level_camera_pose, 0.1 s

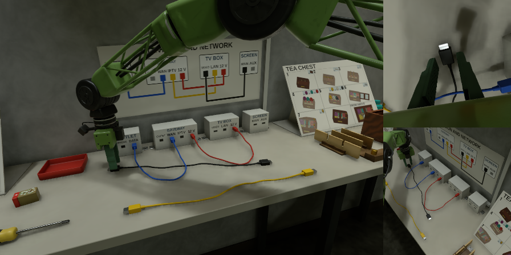R -272 344 600, 0 100 0, -12 0 99, 32. Base. Camera 361, -2 35 94, 100 6 0
R432586400500600500488500599032 B500500500

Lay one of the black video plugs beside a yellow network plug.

R432590400500600500488500599032
